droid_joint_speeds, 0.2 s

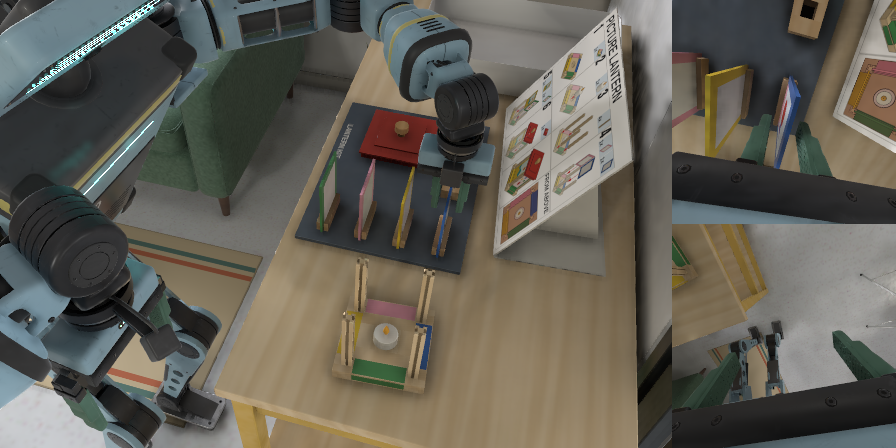R joints 151 59 -89 125 -60 104 -111, 365 -256 291, 0 0 -100, 0 -100 0, 110. L joints 126 45 -99 87 95 -86 139, 576 283 106, 0 0 -100, 99 12 0, 30. Torso joints 378. Base. Camera 695 -487 904, -26 61 -75, 92 39 0

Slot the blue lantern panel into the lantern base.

[-0.03, 0.00, -0.02, 0.01, -0.02, -0.02, 0.00, 0.00, -0.07, 0.00, 0.01, -0.01, -0.03, 0.03, -0.01, 0.72, 0.011, 0.000, 0.000, 0.00]
